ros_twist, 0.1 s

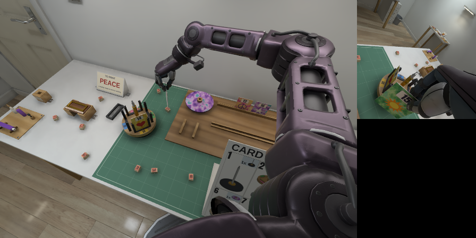R 531 -182 1024, 0 6 -100, 30 95 6, 0, tips 12 33 105, 20 42 105, 5 43 106, -8 35 48, -18 35 44. Base. Head -26 54. Camera 117 -35 1428, 53 -26 -81, -44 -90 0

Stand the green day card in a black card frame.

twist: {linear: {x: 0.128, y: 0.167, z: 0.027}, angular: {x: 0.05, y: -0.05, z: 0.72}}
gripper: {position: 0.001}
thumb: {thumb_x: 0.000, thumb_y: 0.000, thumb_z: 0.000}
index: {index_x: 0.002, index_y: 0.012, index_z: 0.002}
middle: {middle_x: 0.000, middle_y: 0.000, middle_z: 0.000}
ring: {ring_x: 0.001, ring_y: 0.010, ring_z: -0.004}
little: {little_x: 0.000, little_y: 0.000, little_z: 0.000}
cmd_vel: {linear: {x: 0.000, y: 0.000}, angular: {z: 0.00}}
head: {pan: 0.00, tilt: 0.00}
